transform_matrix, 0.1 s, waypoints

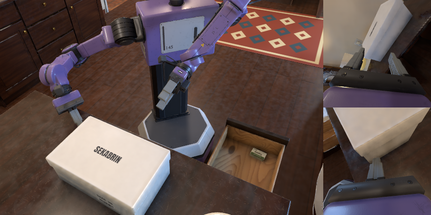R 433 -480 216, 71 27 -66, 36 -93 1, 0. L 478 -187 292, 62 -73 -28, -44 -3 -90, 71. Camera 1093 -324 873, -70 15 -70, 26 96 -5
right matrix: 0.611 0.360 0.705 0.433 0.240 -0.933 0.268 -0.480 0.754 0.005 -0.656 0.216; gripper: 0.000
left matrix: -0.650 -0.440 0.619 0.478 -0.679 -0.028 -0.733 -0.187 0.340 -0.898 -0.280 0.292; gripper: 0.071

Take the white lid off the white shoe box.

right matrix: 0.610 0.360 0.705 0.432 0.241 -0.933 0.268 -0.481 0.755 0.006 -0.656 0.215
left matrix: -0.682 -0.339 0.648 0.482 -0.688 -0.002 -0.726 -0.229 0.247 -0.941 -0.232 0.286; gripper: 0.067
